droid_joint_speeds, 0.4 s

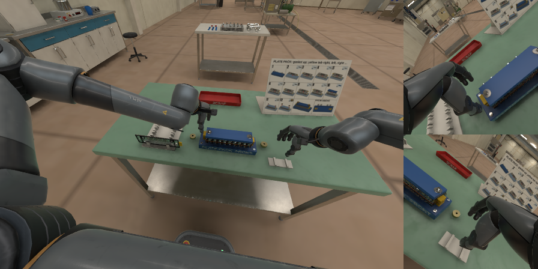R joints 72 104 -85 119 -103 34 -141, 503 -280 96, 2 8 -100, 100 8 3, 59, tips 16 9 124, 27 84 125, 6 84 124, -16 85 121. L joints 101 66 -109 126 49 -49 94, 558 64 122, 0 -7 -100, -99 15 -1, 61, tips 17 -7 124, 27 -85 125, 6 -85 125, -16 -85 121. Torso joints 641. Base. Camera 127 12 543, 65 9 -75, 14 -99 0

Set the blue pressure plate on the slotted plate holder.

[-0.02, 0.18, -0.01, 0.15, -0.10, 0.02, 0.17, 0.29, 0.000, 0.000, 0.000, 0.000, 0.000, 0.000, 0.000, 0.000, 0.000, 0.000, 0.000, 0.000, 0.05, -0.74, 0.20, -0.30, 0.16, -0.44, 0.51, 0.25, 0.000, -0.003, 0.000, 0.000, 0.000, 0.000, 0.000, 0.000, 0.000, -0.001, -0.003, 0.000, 0.003, 0.000, 0.000, -0.002]
